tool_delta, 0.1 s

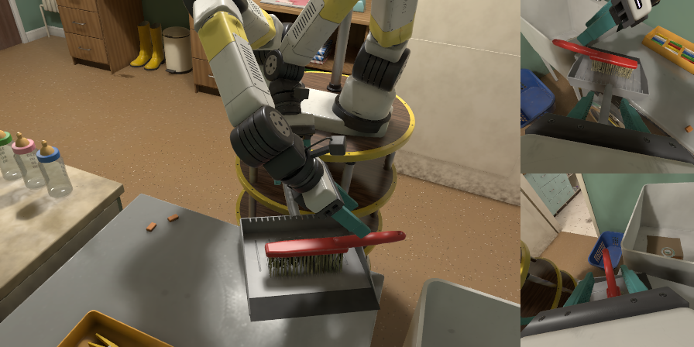R 197 497 535, 70 71 9, 13 0 -99, 59. L 92 529 690, 9 71 -70, -99 0 -13, 58. Camera 1475, 2 60 80, 100 -4 0

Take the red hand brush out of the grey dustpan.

R500500505500500500491 L499500504500500500492
